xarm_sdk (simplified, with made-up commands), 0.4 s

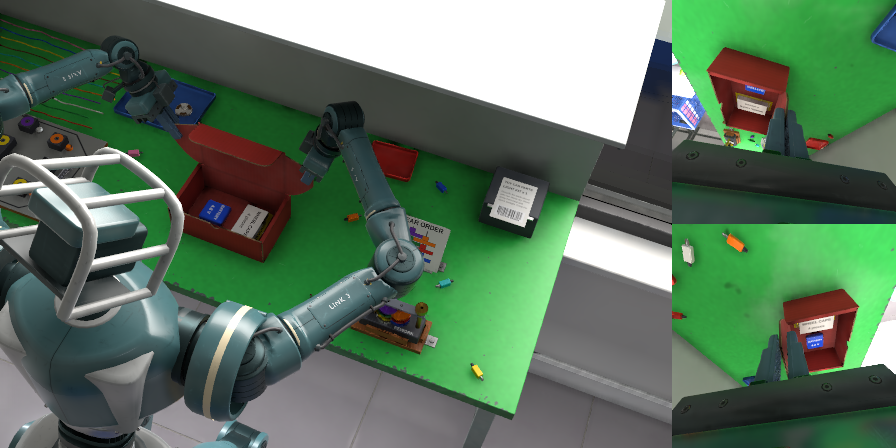R 549 -154 166, 2 32 -95, -100 5 -1, 10. L 566 149 156, -3 -50 -87, 100 -1 -3, 2. Base. Camera -480 -537 1511, 56 17 -81, 34 -94 3
right.set_servo_cartesian([549.1, -154.3, 165.7, -179.6, 18.9, -93.0])
right.set_gripper_position(74)
left.set_servo_cartesian([565.6, 149.5, 156.2, -178.3, 29.8, 90.4])
left.set_gripper_position(17)
base.move(0.0, 0.0, 0.0)

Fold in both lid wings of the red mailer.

right.set_servo_cartesian([549.4, -154.8, 165.7, -179.6, 18.9, -93.0])
right.set_gripper_position(3)
left.set_servo_cartesian([565.5, 149.4, 156.2, -178.2, 29.9, 90.5])
left.set_gripper_position(1)
base.move(0.1, -0.2, 0.0)
